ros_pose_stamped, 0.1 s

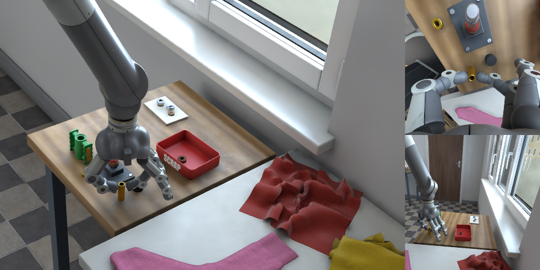R 445 -178 32, 0 0 -100, 64 -77 0, 17, tips 0 -22 158, 30 98 175, 0 18 160, -30 96 175. Base. Camera -487 -713 1007, 74 29 -60, 42 -91 8
pose: {position: {x: 0.4453, y: -0.1785, z: 0.0319}, orientation: {x: 0.940, y: 0.340, z: -0.001, w: 0.002}}
gripper: {position: 0.0167}
thumb: {thumb_x: 0.0000, thumb_y: -0.0220, thumb_z: 0.1576}
index: {index_x: 0.0303, index_y: 0.0983, index_z: 0.1748}
middle: {middle_x: 0.0000, middle_y: 0.0180, middle_z: 0.1597}
ring: {ring_x: -0.0303, ring_y: 0.0960, ring_z: 0.1754}
base: {forward: 0.0000, left: 0.0000, turn_left: 0.000}

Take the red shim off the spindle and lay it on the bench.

pose: {position: {x: 0.4453, y: -0.1785, z: 0.0398}, orientation: {x: 0.942, y: 0.336, z: -0.001, w: 0.002}}
gripper: {position: 0.0183}
thumb: {thumb_x: 0.0000, thumb_y: -0.0233, thumb_z: 0.1577}
index: {index_x: 0.0303, index_y: 0.1013, index_z: 0.1738}
middle: {middle_x: 0.0000, middle_y: 0.0200, middle_z: 0.1597}
ring: {ring_x: -0.0303, ring_y: 0.0990, ring_z: 0.1744}
